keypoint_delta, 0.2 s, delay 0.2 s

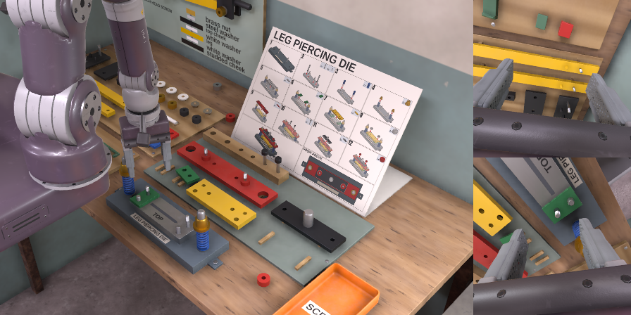R -191 825 1042, 0 100 0, -95 0 -30, 67. L -519 772 1508, 0 100 0, -71 0 71, 94. Base. Camera 934, 0 61 79, 100 0 0

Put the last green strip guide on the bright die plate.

R522484527503500473495500527 L500500500500500500500500500 B500500500
